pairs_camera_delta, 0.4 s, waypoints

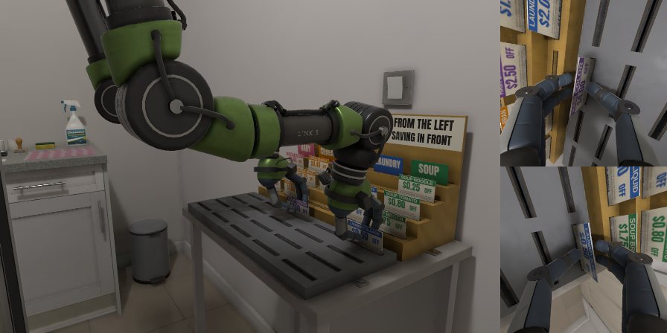R 227 134 684, 39 73 56, 77 -59 24, 20, tips 0 -12 145, 12 25 147, -12 25 147. L 117 99 866, 54 79 30, -68 62 -40, 20, tips 0 12 145, 12 -25 147, -12 -24 147. Base. Camera 305, -1 -98 -20

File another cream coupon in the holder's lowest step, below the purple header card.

R: position x=-2 y=+2 z=-1 rotation rx=+0.0 ry=+0.0 rz=+0.0 grip=-1 thumb thumb_x=+0 thumb_y=+0 thumb_z=+0 index index_x=+0 index_y=+0 index_z=+0 middle middle_x=+0 middle_y=+0 middle_z=+0 | L: position x=-2 y=+3 z=+0 rotation rx=+0.0 ry=+0.0 rz=+0.0 grip=-1 thumb thumb_x=+0 thumb_y=+0 thumb_z=+1 index index_x=+0 index_y=+0 index_z=+0 middle middle_x=+0 middle_y=+0 middle_z=+0 | base forward=+0 left=+0 turn_left=+0.0
